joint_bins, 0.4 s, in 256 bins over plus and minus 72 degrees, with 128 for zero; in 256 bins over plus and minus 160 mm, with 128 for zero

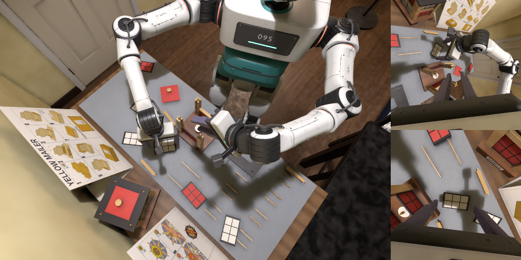R joints 101 42 -110 82 -80 79 10, 535 -269 64, 0 0 -100, 46 -89 0, 113. L joints 97 3 -71 49 -57 89 30, 493 -122 298, -29 -65 -71, -28 -65 71, 28. Torso joints 373. Base. Camera 717 -52 894, -32 -12 -94, -31 95 -1

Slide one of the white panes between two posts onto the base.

123 127 127 127 125 123 128 225 128 128 128 128 128 128 128 57 128 128 128 128
